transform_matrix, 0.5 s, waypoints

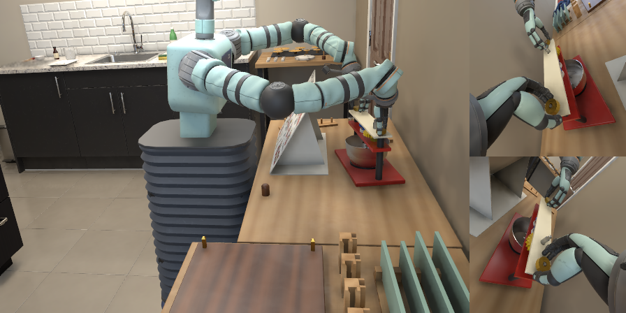R 585 -217 174, 0 0 -100, 25 97 0, 34, tips 13 16 105, 21 63 105, 5 63 105. L 542 37 173, 0 1 -100, -56 83 1, 34, tips 13 -16 104, 20 -63 106, 6 -64 105. Base. Camera 391 -1502 605, -18 91 -36, 98 16 -7
right matrix: -0.969 0.247 0.000 0.585 0.247 0.969 0.004 -0.217 0.001 0.004 -1.000 0.174; gripper: 0.034; thumb: 0.013 0.016 0.105; index: 0.021 0.063 0.105; middle: 0.005 0.063 0.105
left matrix: -0.826 -0.564 -0.003 0.542 -0.564 0.826 0.005 0.037 -0.001 0.006 -1.000 0.173; gripper: 0.034; thumb: 0.013 -0.016 0.104; index: 0.020 -0.063 0.106; middle: 0.006 -0.064 0.105
base: 0.000 0.000 0.000

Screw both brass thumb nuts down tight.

right matrix: -0.963 0.270 -0.001 0.585 0.270 0.963 0.003 -0.217 0.001 0.002 -1.000 0.175; gripper: 0.023; thumb: 0.013 0.022 0.105; index: 0.020 0.057 0.105; middle: 0.005 0.058 0.105
left matrix: -0.827 -0.562 -0.003 0.542 -0.562 0.827 0.006 0.037 -0.001 0.006 -1.000 0.174; gripper: 0.035
